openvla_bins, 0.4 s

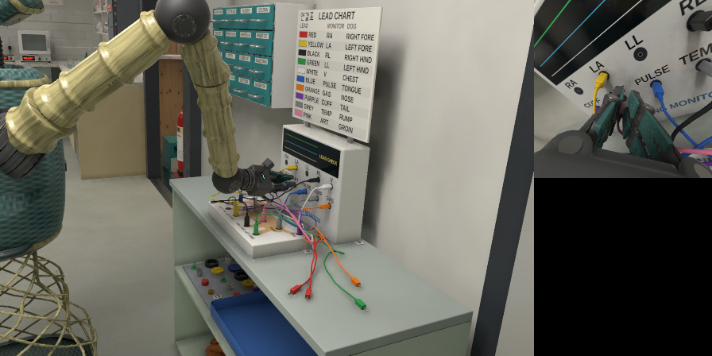R 57 15 1511, 73 6 68, 25 90 -35, 11. Base. Camera 1328, 4 -96 -29

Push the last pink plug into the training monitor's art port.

132 128 130 128 128 128 0 128 128 128
